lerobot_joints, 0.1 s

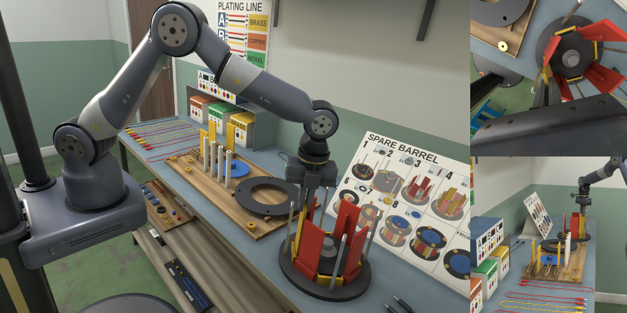R joints 47 49 65 0 67 -92, 439 -400 179, 0 0 -100, 71 -71 0, 5. Torso joints 569. Base. Camera -72 -756 605, 56 70 -45, 79 -61 4
{"j1.pos": 46.6, "j2.pos": 49.0, "j3.pos": 64.6, "j4.pos": 0.1, "j5.pos": 66.6, "j6.pos": -91.8, "grip.pos": 4, "t1.pos": 568.6, "forward.pos": 0.0, "left.pos": 0.0, "turn_left.pos": 0.0}

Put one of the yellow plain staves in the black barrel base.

{"j1.pos": 46.6, "j2.pos": 49.3, "j3.pos": 64.9, "j4.pos": 0.1, "j5.pos": 66.0, "j6.pos": -91.8, "grip.pos": 0, "t1.pos": 568.7, "forward.pos": 0.0, "left.pos": 0.1, "turn_left.pos": 0.0}
